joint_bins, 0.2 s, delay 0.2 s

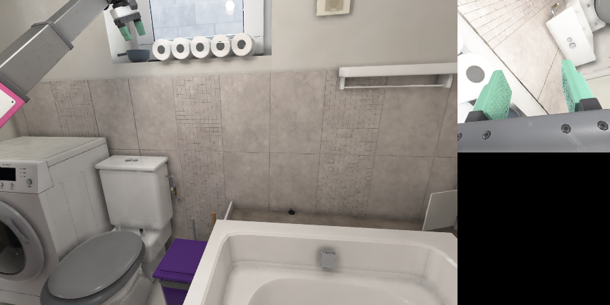R joints -78 128 199 214 -7 -109 -79, 132 789 913, 18 29 -94, -41 -84 -34, 62. Camera 728 -230 754, -20 93 -31, 98 20 -4

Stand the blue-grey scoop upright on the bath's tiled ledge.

119 124 143 143 126 131 101 146
